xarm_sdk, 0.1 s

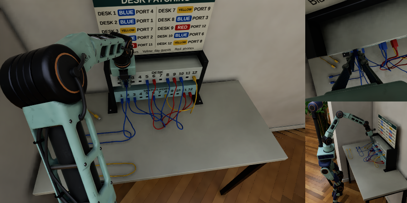R 635 47 217, 31 5 -95, 15 -99 0, 13. Base. Camera 23 -75 820, 64 -1 -77, 1 -100 2
arm.set_servo_cartesian([634.8, 47.3, 216.8, -179.9, -18.0, 8.6])
arm.set_gripper_position(79)
base.move(0.0, 0.0, 0.0)

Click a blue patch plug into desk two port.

arm.set_servo_cartesian([639.5, 49.0, 215.8, -180.0, -19.2, 8.6])
arm.set_gripper_position(0)
base.move(0.2, 0.0, 0.0)
